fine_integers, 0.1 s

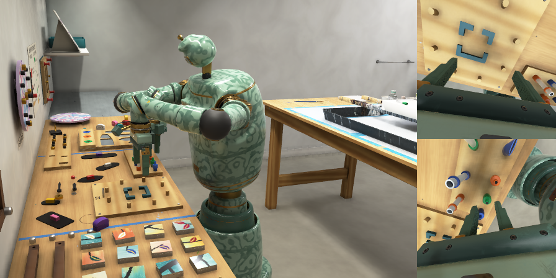R 368 64 81, 1 1 -100, -86 -50 -1, 32. L 460 242 95, 1 0 -100, 0 -100 0, 110. Base. Camera 753 1453 557, -39 -88 -28, -92 40 3
36823,6365,8077,-27156,15579,-46,3234,45976,24220,9534,-31380,-4,-132,11000,0,0,0

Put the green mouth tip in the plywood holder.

36747,6061,6020,-27171,15556,-13,3234,45981,24220,9519,-31376,-4,-131,11000,17,-14,-1
